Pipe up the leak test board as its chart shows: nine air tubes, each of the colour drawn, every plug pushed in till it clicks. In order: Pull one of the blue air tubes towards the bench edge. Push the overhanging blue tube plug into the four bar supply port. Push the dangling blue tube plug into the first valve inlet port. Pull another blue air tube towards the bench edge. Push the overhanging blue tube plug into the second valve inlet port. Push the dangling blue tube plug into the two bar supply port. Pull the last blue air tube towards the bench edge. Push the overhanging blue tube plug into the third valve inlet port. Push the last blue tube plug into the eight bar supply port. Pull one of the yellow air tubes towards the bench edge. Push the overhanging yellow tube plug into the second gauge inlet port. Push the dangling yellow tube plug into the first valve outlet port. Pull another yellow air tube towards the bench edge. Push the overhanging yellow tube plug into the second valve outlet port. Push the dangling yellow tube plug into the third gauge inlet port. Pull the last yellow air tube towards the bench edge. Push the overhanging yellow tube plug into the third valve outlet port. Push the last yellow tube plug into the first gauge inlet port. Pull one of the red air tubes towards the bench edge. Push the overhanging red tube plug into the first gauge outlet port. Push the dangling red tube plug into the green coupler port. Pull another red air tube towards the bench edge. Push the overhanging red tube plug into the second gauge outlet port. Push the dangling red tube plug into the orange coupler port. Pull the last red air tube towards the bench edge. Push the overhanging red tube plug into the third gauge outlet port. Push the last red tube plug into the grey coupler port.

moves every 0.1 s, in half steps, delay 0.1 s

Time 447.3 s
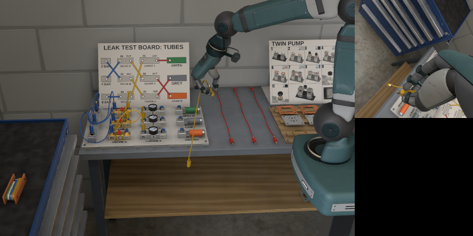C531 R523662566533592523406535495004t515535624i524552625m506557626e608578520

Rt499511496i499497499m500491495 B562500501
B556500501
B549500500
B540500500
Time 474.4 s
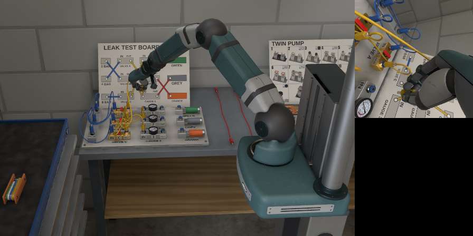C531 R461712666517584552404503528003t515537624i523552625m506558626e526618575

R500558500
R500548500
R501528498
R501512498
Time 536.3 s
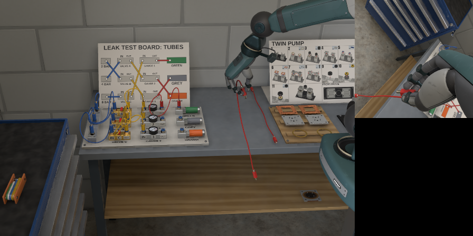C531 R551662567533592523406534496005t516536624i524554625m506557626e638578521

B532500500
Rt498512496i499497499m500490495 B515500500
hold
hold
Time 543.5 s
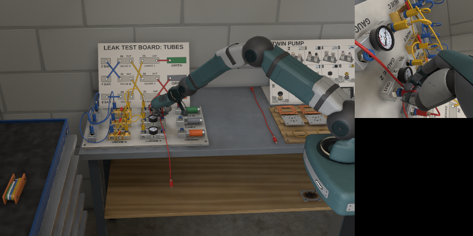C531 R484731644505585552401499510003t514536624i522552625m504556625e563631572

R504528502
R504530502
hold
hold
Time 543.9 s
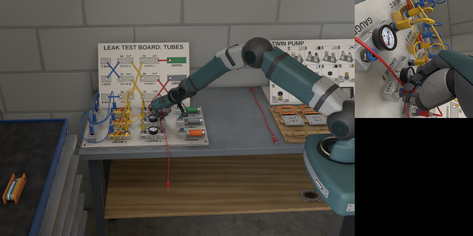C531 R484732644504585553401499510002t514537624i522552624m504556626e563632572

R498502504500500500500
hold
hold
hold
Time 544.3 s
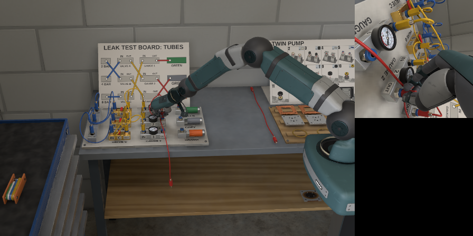C531 R483731644504585553401499510003t514536624i522552624m504556626e563631572

R499506502
R499500502
hold
R499502502
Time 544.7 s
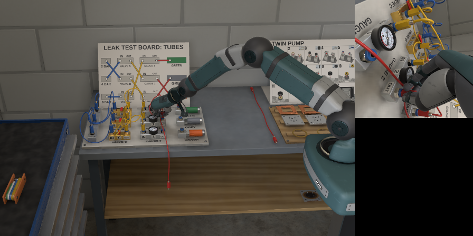C531 R483731644504585553401499510003t514536624i522552624m504556626e563631572

hold
R500500500
hold
hold
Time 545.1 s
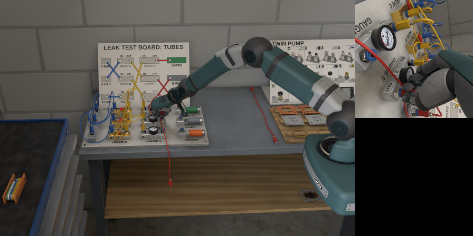C531 R483731644504585553401499510003t514536624i522552624m504556626e563631572

hold
hold
Rt504525490i499491496m501485493
Rt502513495i500499499m501493496
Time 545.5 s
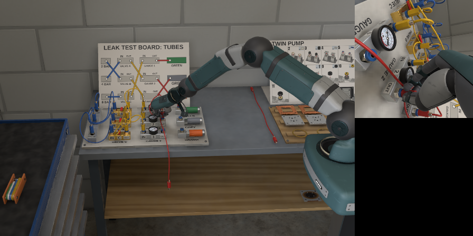C531 R483731644504585553401499510003t514536624i522552624m504556626e563631572

Rt501499499i501508500m501503498
Rt500494500i501511501m501506499
Ri501511501m501506499
Rt500495501m501505500
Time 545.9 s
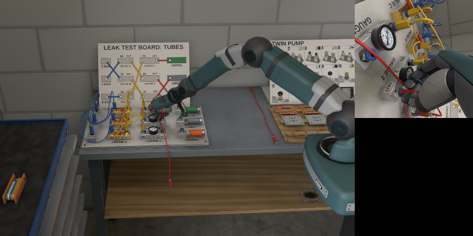C531 R483731644504585553401499510012t515533624i524560625m506561625e563631572

Rt500498500m500502500
Rm500500501
hold
Rm500499500
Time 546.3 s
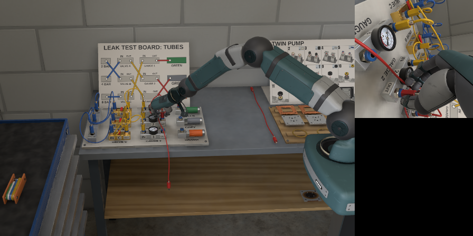C531 R483731644504585553401499510018t515530624i524563625m506563625e563631572

hold
Ri500501501
hold
Rt500500501
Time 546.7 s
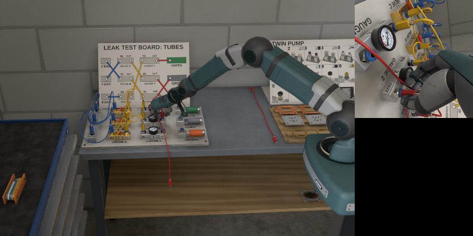C531 R483731644504585553401499510017t515530624i524563625m506562625e563631572

hold
R500500500498500499500t500496500i500506500m500505500
R503498495t500496500i500507500
R501488489i500508500
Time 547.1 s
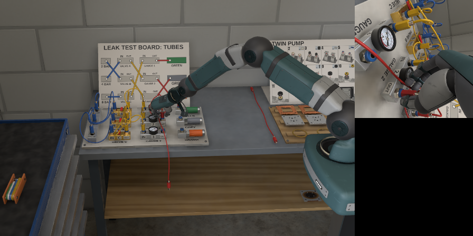C531 R483731644505585552401499510021t515529624i524564625m506564625e563631572

R500472484500498500500
R498456483i500501500
R497446480502496501500i500497500
R497438476
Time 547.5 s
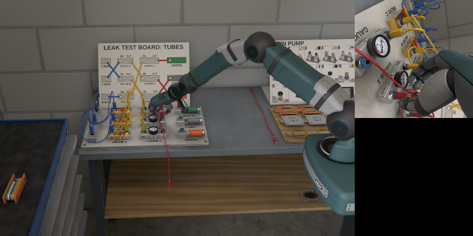C531 R483725641504585552400499509028t515526624i524570626m506567625e564626570

R501426466500496500500
R505424450500494500500
R514444425500492500500
R520472406500490500500
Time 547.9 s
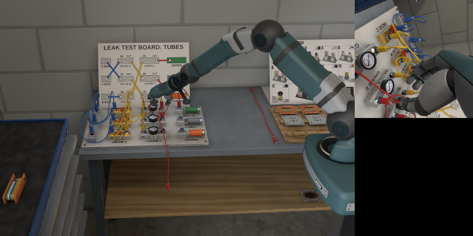C531 R484710632501585553400498505026t515526625i524568626m506567625e568615564

R525494397499488497500
R526506395499488497500
R528512396498486499500
R526518395500486500500
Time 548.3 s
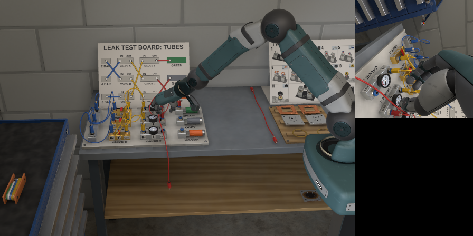C531 R489709611497585553400499496026t515526625i524568626m506567625e572603554

R526530400500486500500
R524546406498486499500
R520566422498488499500
R513584439498490499500
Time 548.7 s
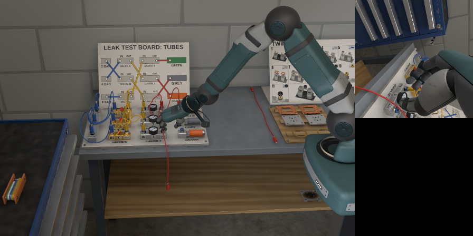C531 R494716592492584553401499487026t515526625i524568626m506567625e574599547

R508598461
R504604477500496500500
R501606489
R500606496
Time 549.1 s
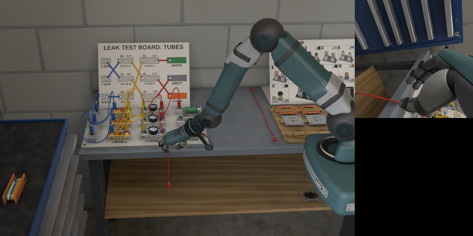C531 R495736585490584553401499483026t515526625i524568625m506567625e564608549

R499606497
R501598498
R501578498
R501552498
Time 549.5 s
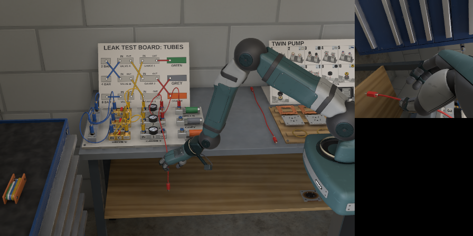C531 R496757585490585553401499483026t515526625i524568625m506567625e554625553

R499526497
hold
hold
hold
R496514503501500498500
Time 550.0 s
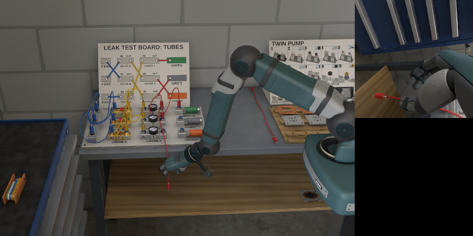C531 R495762584490584553401499483026t515526625i524568626m506567625e552631554

R492532507
R486556513500498496500
R481570517501498494500
R484574521501500494500
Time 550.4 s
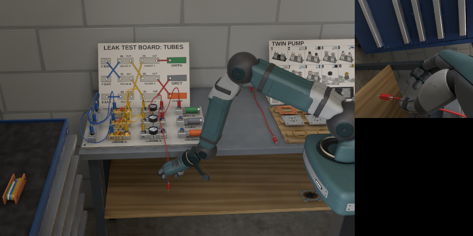C531 R493770586492584553402501482026t515526625i524568625m506567625e550637555

R489564524
R494550524500504500500
R497538521
R498530517500502500500
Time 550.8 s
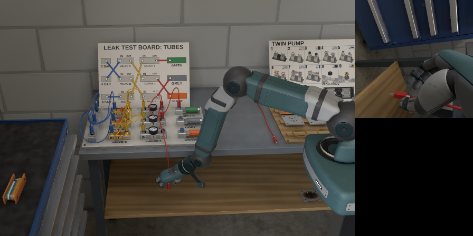C531 R491782591494585553401503484026t515526625i524568626m506567625e548650558

R497524514500502500500
R499514511
R500506504
hold
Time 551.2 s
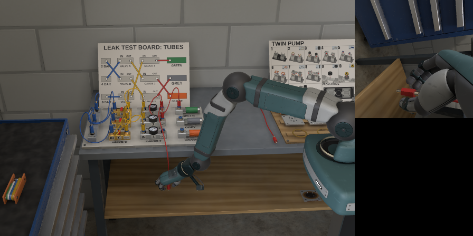C531 R491787594495585553401503485026t515526625i524568626m506567625e548656560

hold
R500500500503496499500
R500502500505494498500t500506500i500495500m500496500
hold
Ri500494500m500496500
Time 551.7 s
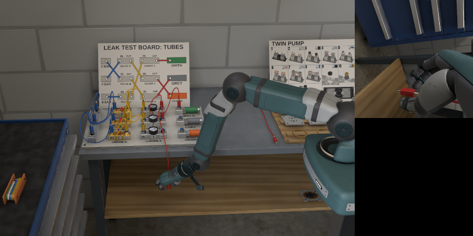C531 R491787594494583555402504483025t515527625i524567626m506567625e548656560

Rt500505500i500494500m500496500
Rt500505500i500494500m500496500
Rt500505500i500494500m500496500
Rt500505500i500494500m500496500
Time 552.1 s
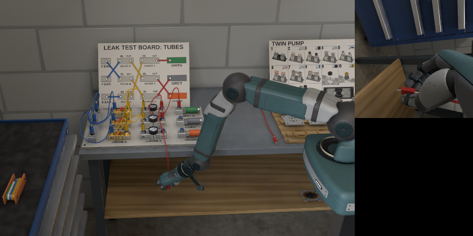C531 R491787594494583555402505482010t515535625i524558626m506561625e548657560

Rt500500499i500494500m501500500
Rt501504498i499498499m500499499
Rt501510497i499497498m500497498
Rt502514495i499497497m499494497
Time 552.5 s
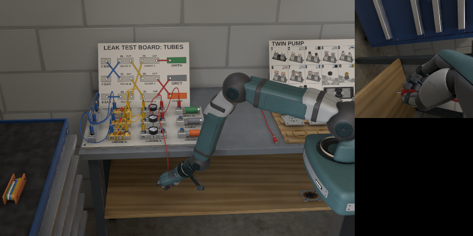C531 R491787594494583555402505482007t515535624i524554626m507560625e548657560

Ri499495498
Rt501512496m499493497
Rt500510497
Ri499498499m500492497
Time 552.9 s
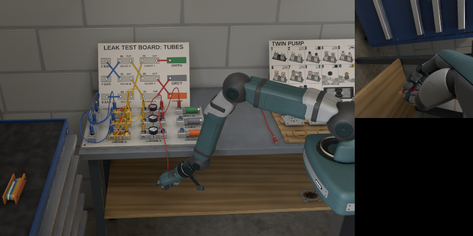C531 R491787594494583555402505482002t516539623i523552625m506560625e548657560

hold
hold
R502480488500498500500
R502460476500496500500
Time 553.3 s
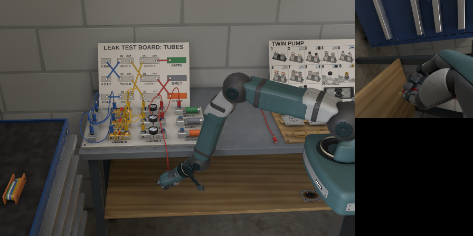C531 R491787594494583555402505482002t516539624i523553624m506560625e548655559

R502434467500496500500
R504418468498496499500t498510496
R504402480
R505394491497502501500
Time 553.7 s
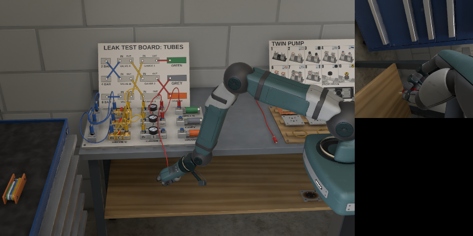C531 R492775588492583555402504480002t516539624i523553624m506560625e548644557

R504388500497504501500
R505384503496506500500
R504382505496506500500
R506382506497506501500
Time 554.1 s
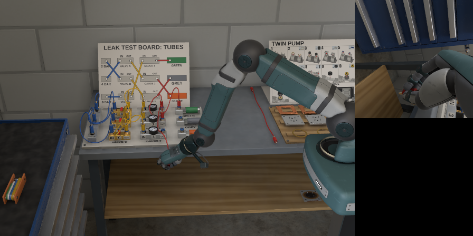C531 R492753587493584553402503481002t516539623i523553624m506560625e555624553

R507382508497506501500t498509497m500491496
R508382511496506500500
R509386521495510502500
R513390535495512502500i500499500
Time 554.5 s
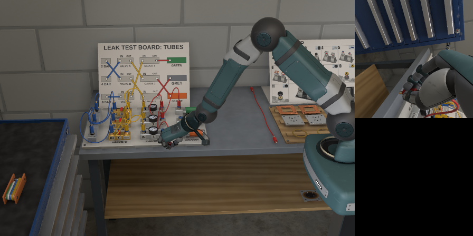C531 R494729588494586551401502485002t515539624i523552624m506560625e566606548

R519402556495518502500
R525420575494522503500
R529450596494526503500
R531476606494528503500
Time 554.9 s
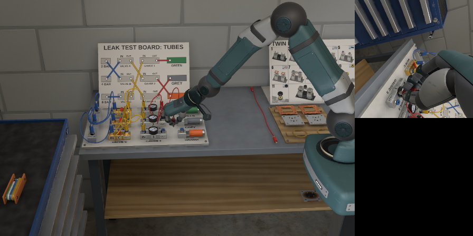C531 R497709598498588548400500497002t515539624i523552624m506560625e578596547

R529502601495526502500
R527520583496520503500
R521538557499514502500
R513550535499508502500
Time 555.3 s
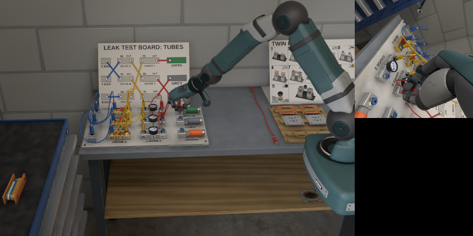C531 R503707617504590544401498514002t515539624i523552624m506560625e580598554

R506558517
R502560508
R501558503
R500550500
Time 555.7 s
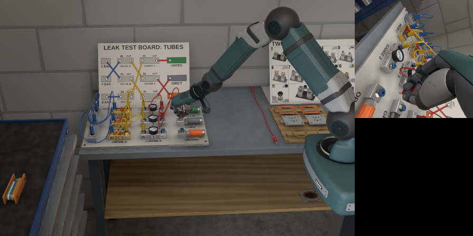C531 R505719621506590543402498518002t515539624i523552624m506560625e576604560

R501530498t497510496i500501500
hold
hold
hold
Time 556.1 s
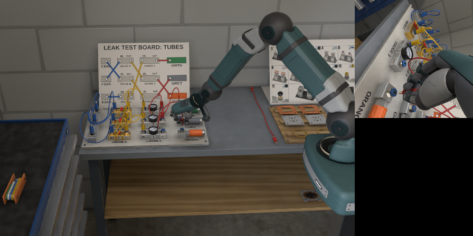C531 R505726621506590543402498518003t515539624i523553624m506560625e573608562

R500504500497504501500t497505498i500502500m500492496
R500508500493508501500i500501501
R498510499490508501500
R498508499490508501500t499507498m499493497
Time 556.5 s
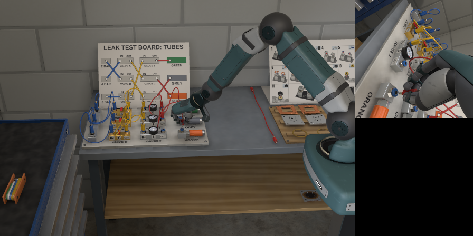C531 R505726621506591541402498520005t514537624i523554625m507559625e573609562

R500508500t500506499i500498499m499496499
R500508500t501505499m500497499
R499506502i500499499
R498504504t500506498m500495498
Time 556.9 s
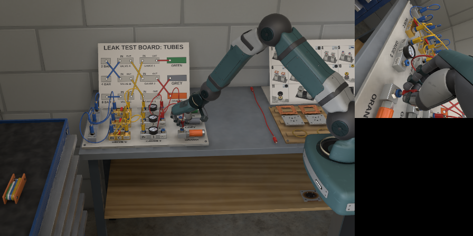C531 R505728621507593537403498524005t514537624i523553625m506560625e572610563

R496504507t500508498i500499500
R496504507500502500500t500509497m499494497
R497504505
R500506500
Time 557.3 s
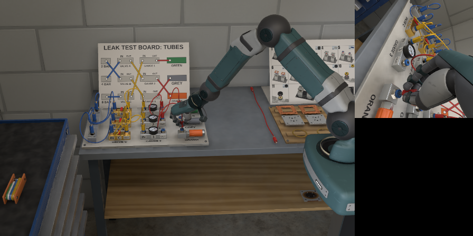C531 R504729622507593537403498524004t514537624i524553625m506560625e572611564

R502508496500500500500t501509497i499498499m500493497
R503510495t501510497i499497499
Rt501511497m500492497
hold
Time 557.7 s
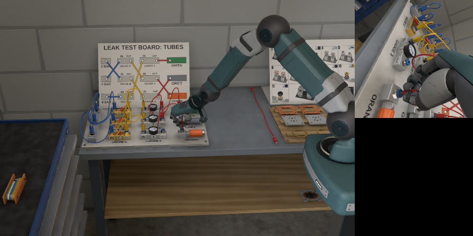C531 R504729622507593537403498524003t514538624i523552624m506560625e572611564

R501506498t502511496
hold
Rt502514495i499497498m499490496
Rt502522491i498493497m499486494
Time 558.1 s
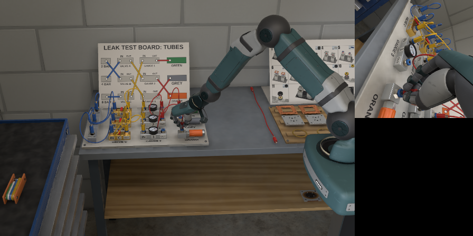C531 R505730621507593537403498524002t515538624i523551624m506560625e572611564

R499506497t503525489i498492496m499485493
R499508497i498491496
R500512500t502524489
R502516501
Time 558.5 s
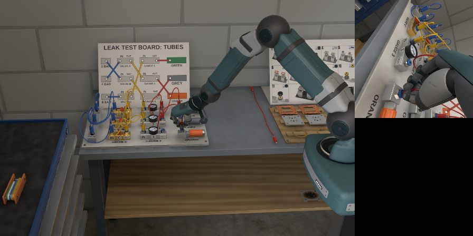C531 R505730621507593537403498524000t515540623i523550623m506559625e571611564

R502518501
R502520501
R502524501
R502526501
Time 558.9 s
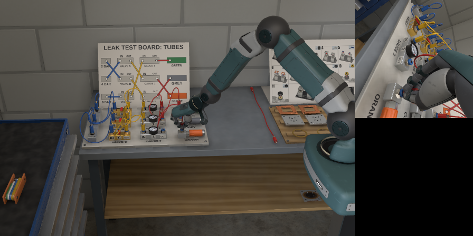C531 R505731621507593537403497524000t515540623i523549623m505560625e571612564

R501524498t502522490m500484492
R503524499t503524489m500486494
hold
hold
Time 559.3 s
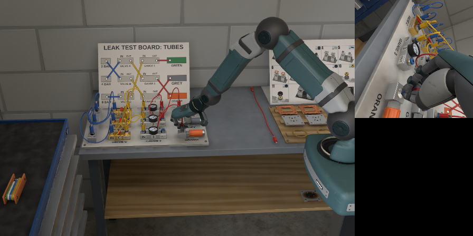C531 R505733621506593537403497524000t515541623i522548623m505561625e570613565

hold
R499502502500500500500
hold
hold
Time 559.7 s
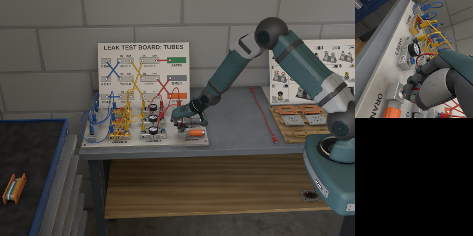C531 R505733621506592538403497524000t515541623i523549623m505561625e570613565

hold
R500500500
hold
hold
hold
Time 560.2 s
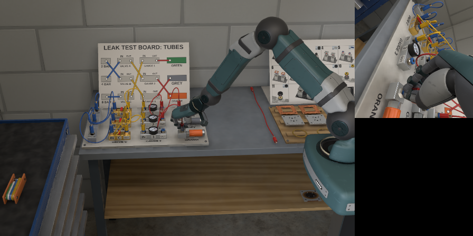C531 R505733621506592537403497524000t516541623i523549623m505561626e571613565

Rt502522489i499494497
Rt501511495i500497499m500492497
Rt499499500i500501500m500499500
Rt499496500i501504501m500502500
Rt499495500i501506501m500504500
Rt499495499i501506500m500505499
Rt500497500i500504500m500503500
Rm500499500
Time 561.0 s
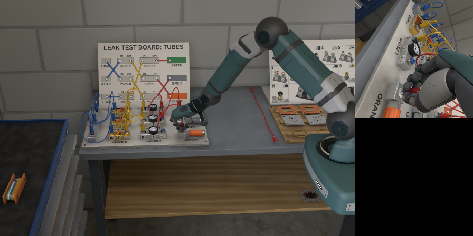C531 R505733621507593537403497524008t515536623i524553624m505565626e571613565

Rm500497500
Ri499500500
Rt501501500i499499500
Ri499499500
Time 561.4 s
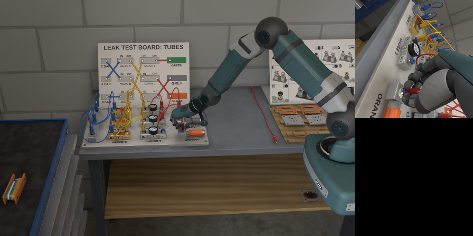C531 R505733621506592537403497524009t515535623i523555623m505564625e571613565

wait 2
R500492496t500493501i500510501m500504500
R500482491498498499500t500492501i500514501m501504500
R498466487i501512501
R498452487500498500500t500496501i501505501
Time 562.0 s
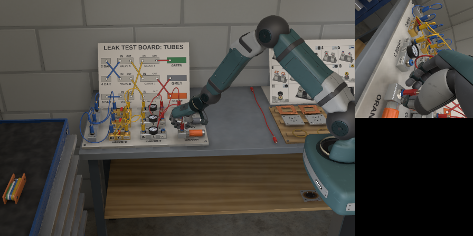C531 R505729620507593537403498524023t515529624i523566625m506567625e572610563

R496440486
R499430486500498500500
R510418490496502495500t500499500
R526412498489506491500
